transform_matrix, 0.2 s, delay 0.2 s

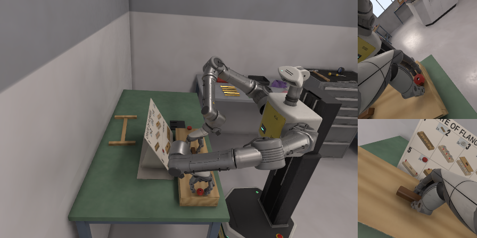R 568 68 82, 1 14 -99, 100 -5 1, 16, tips 16 33 134, 25 65 135, 7 66 135, -11 66 130. L 581 340 87, 0 0 -100, 100 -6 0, 39, tips 14 -23 134, 26 -78 136, 7 -78 135, -11 -43 72. Base. Camera 799 1021 866, -12 -85 -51, -99 10 7
right matrix: 0.045 0.999 0.011 0.568 0.989 -0.047 0.137 0.068 0.138 0.005 -0.990 0.082; gripper: 0.016; thumb: 0.016 0.033 0.134; index: 0.025 0.065 0.135; middle: 0.007 0.066 0.135; ring: -0.011 0.066 0.130
left matrix: 0.057 0.998 0.001 0.581 0.998 -0.057 0.001 0.340 0.001 0.001 -1.000 0.087; gripper: 0.039; thumb: 0.014 -0.023 0.134; index: 0.026 -0.078 0.136; middle: 0.007 -0.078 0.135; ring: -0.011 -0.043 0.072
base: 0.000 0.000 0.000

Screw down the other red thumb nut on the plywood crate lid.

right matrix: 0.046 0.999 0.007 0.567 0.990 -0.047 0.135 0.069 0.135 0.001 -0.991 0.077; gripper: 0.001; thumb: 0.010 0.068 0.119; index: 0.022 0.044 0.126; middle: 0.006 0.055 0.131; ring: -0.011 0.062 0.129
left matrix: 0.058 0.998 0.000 0.581 0.998 -0.058 -0.001 0.340 -0.001 0.000 -1.000 0.087; gripper: 0.029; thumb: 0.015 -0.027 0.134; index: 0.026 -0.072 0.136; middle: 0.007 -0.073 0.135; ring: -0.011 -0.043 0.071
